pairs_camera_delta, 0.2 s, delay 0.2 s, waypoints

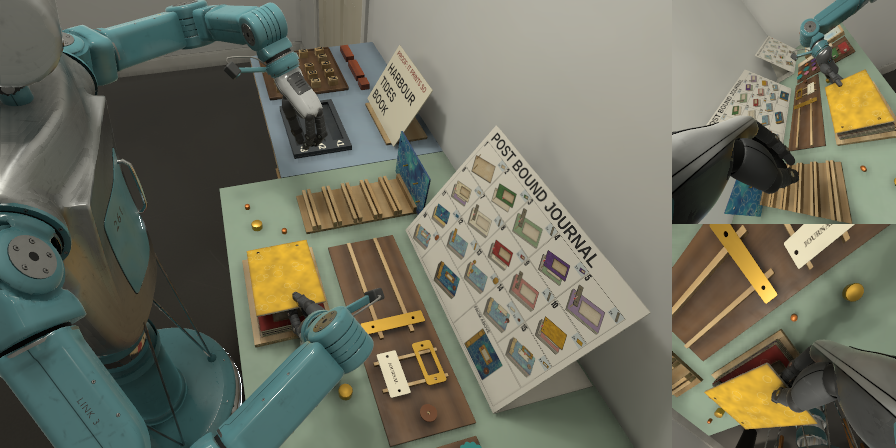R -68 138 819, -46 -51 73, 1 82 57, 0, tips 14 42 124, 21 53 126, 2 54 125. L -65 -169 922, 0 67 74, -75 -49 44, 6, tips 15 -36 125, 21 -57 125, 4 -57 125. Base. Camera 781, 1 -67 -74

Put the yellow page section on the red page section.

R: position x=+0 y=+1 z=+1 rotation rx=+0.4 ry=-0.1 rz=-0.3 thumb thumb_x=+6 thumb_y=+38 thumb_z=-21 index index_x=-3 index_y=-28 index_z=-16 middle middle_x=+3 middle_y=-13 middle_z=-7 | L: position x=-1 y=+0 z=+1 rotation rx=-0.1 ry=+0.1 rz=-0.2 grip=+1 thumb thumb_x=+0 thumb_y=+0 thumb_z=+0 index index_x=+0 index_y=+0 index_z=+0 middle middle_x=+0 middle_y=+1 middle_z=+0 | base forward=+0 left=+0 turn_left=+0.0
